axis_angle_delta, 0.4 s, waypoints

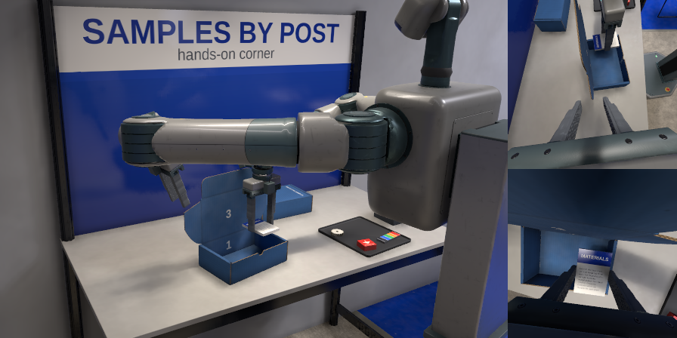R 605 -6 923, -1 0 -100, -1 -100 0, 73. L 689 258 1050, 2 -38 -93, -100 0 -2, 50. Base. Camera -474 1025 1589, 70 -65 -30, -67 -74 3

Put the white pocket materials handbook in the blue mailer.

right position: 0.4 9.4 -3.7; rotation: 0.66 -0.72 0.21 0.4; gripper: 7.1
left position: 0.0 0.0 0.0
base: 0.0 0.0 0.0
